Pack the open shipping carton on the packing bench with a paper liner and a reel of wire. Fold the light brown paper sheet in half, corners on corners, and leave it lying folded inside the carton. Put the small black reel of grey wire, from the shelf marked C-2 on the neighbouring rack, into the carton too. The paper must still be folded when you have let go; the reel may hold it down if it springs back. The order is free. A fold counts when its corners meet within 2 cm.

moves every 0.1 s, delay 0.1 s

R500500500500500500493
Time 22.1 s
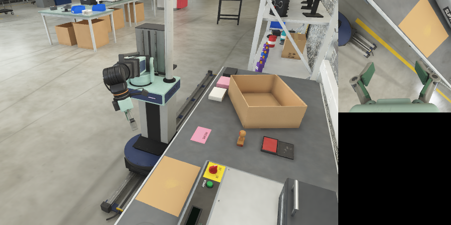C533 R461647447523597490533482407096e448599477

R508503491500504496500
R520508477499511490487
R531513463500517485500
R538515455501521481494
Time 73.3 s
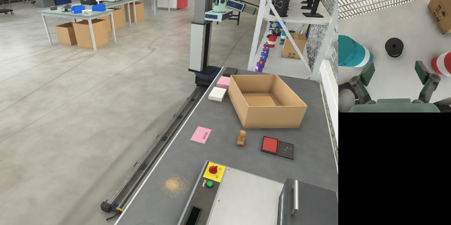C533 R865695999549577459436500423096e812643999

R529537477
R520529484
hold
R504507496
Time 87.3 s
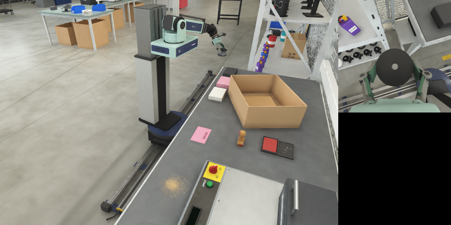C533 R622670757548578460436500423079e579620766

B514423500
B514424500
B514425500
B514426500
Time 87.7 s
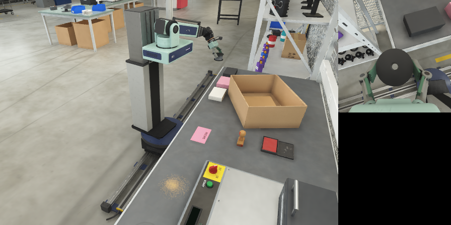C533 R609670727548578460436500423079e565620737

B513427499
B513430499
B513433500
B512435500
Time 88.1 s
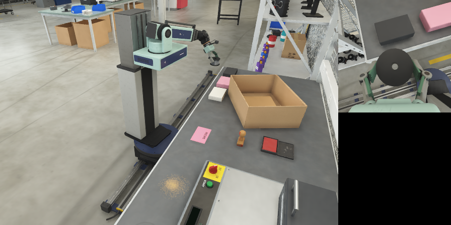C533 R596670700548578460436500423079e552620709

B511438500
B511441500
B510445500
B509449500
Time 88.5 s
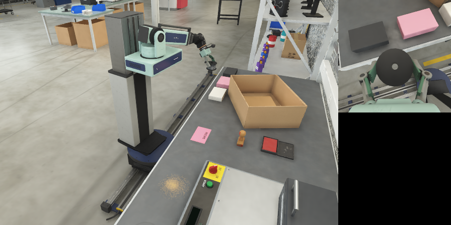C533 R585670676548578460436500423079e541620685

B509454499
B508458499
B507462500
B506466500
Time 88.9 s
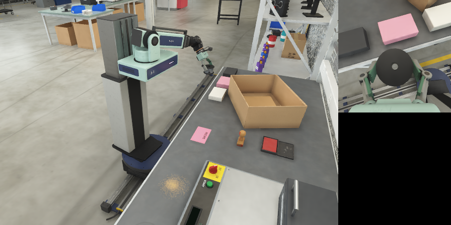C533 R577670659548578460436500424079e533620667

B505471500
B505477500
B504482500
B502487500
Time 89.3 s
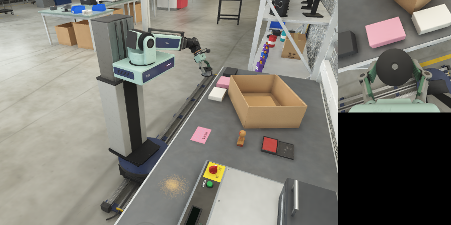C533 R572670648548578460436500424079e528620655

B501492500
hold
hold
hold
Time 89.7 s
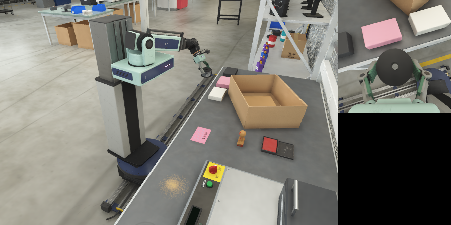C533 R571670646548578460436500424079e526620652

hold
R514499483
R528499466
R541499450
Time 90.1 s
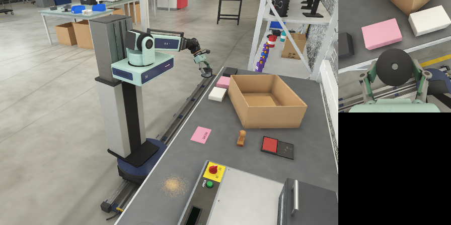C533 R572670644548578459436500424079e526620652

R545497445
R542489448
R538480454
R532467461
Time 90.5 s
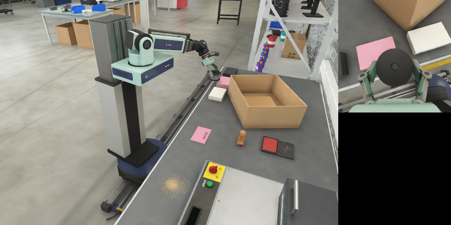C533 R586669628548578460435500424079e537619639

R527457468
R522448473
R520444476
R520446475
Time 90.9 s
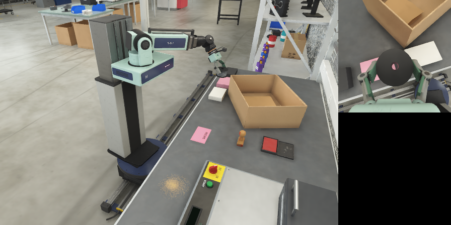C533 R594656618548578460436500424079e544610630

R523451471
R530464464
R536476456
R543488449
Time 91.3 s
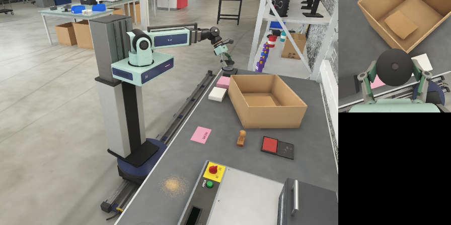C533 R601642609548578460436500424079e550598624

R546494445
R547498443
R547498443
R547499442
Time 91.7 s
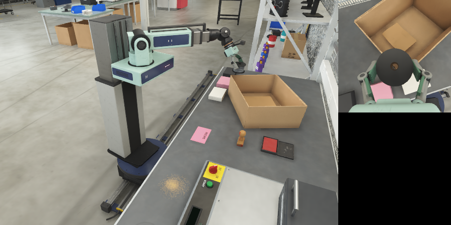C533 R615640592548578460436500424079e562596611

R548499442
R548499442
R548499442
R548499442
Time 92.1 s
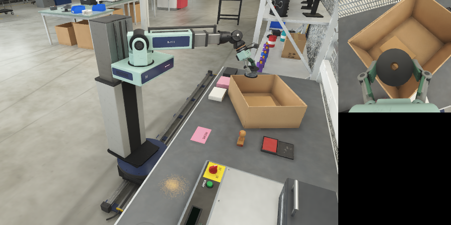C533 R630640574548578460436500423079e576596597

R545499445
R533500459
R519499476
R507499491
